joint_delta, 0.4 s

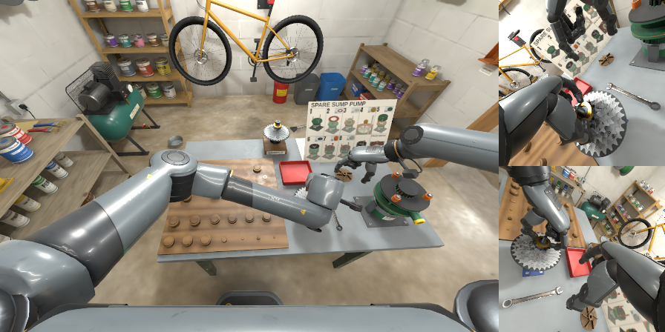R joints 59 100 -78 112 123 -36 -46, 503 -357 208, 0 -1 -100, 61 80 -1, 50, tips 16 1 124, 28 91 125, 6 44 75, -13 40 66. L joints 72 5 -92 90 30 -74 95, 449 -233 147, 1 0 -100, -95 31 -1, 20, tips 19 -20 108, 26 -69 109, 6 -44 72, -13 -41 64. Torso joints 797. Base. Head 0 50. Camera 126 0 707, 64 0 -77, 0 -100 0

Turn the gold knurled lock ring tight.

R500497500496501498499499t500501500i500500500m500500500r500500500 L526548480521525641360485t499497498i500505499m500500500r500500499 B500500500 E500500
